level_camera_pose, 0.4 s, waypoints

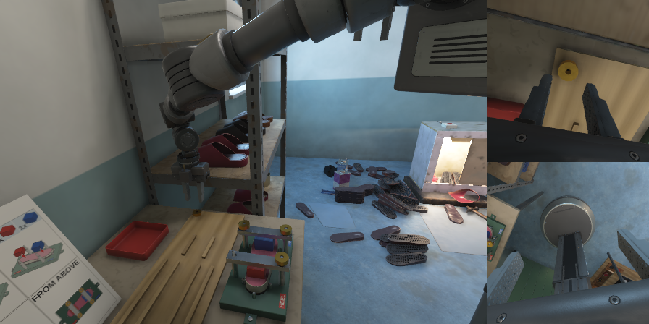R 382 -49 799, 0 100 0, 88 0 48, 110. L -185 406 695, 0 100 1, 97 0 -25, 37. Base. Camera 488, -2 38 92, 100 6 0
R595488450500600500588500548110 L454602424500600501597500475037 B500500500

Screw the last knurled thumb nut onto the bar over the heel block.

L454615424499600501597501475037
